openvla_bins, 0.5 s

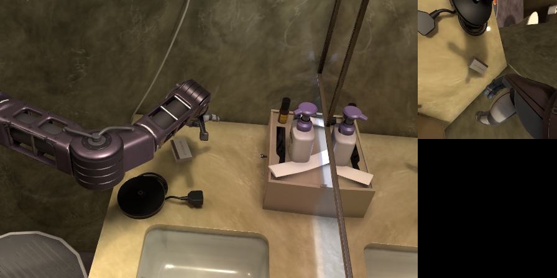R -1 -47 1198, 62 10 78, -78 10 61, 34, tips 13 16 105, 20 63 105, 5 63 105, -8 34 56, -18 33 50. Camera 964, 4 -71 -70

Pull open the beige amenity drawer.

170 156 139 167 156 187 109 128 128 128 128 128 128 128 128 128 128 128 128 128 128 128
